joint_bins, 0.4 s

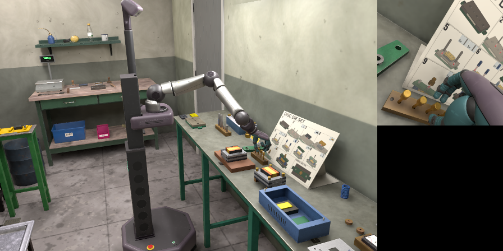R joints 10 78 -55 76 -66 -54 86, 595 -357 924, 3 0 -100, 99 -13 3, 27, tips 15 24 125, 23 67 126, 6 67 126, -10 40 66, -21 39 60. Torso joints 814. Base. Camera -168 -1754 1625, 22 92 -33, 97 -25 -4

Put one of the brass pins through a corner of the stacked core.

128 128 128 128 128 128 128 40 128 133 128 128 124 128 128 124 128 128 128 128 128 128 128 128 128 128 128
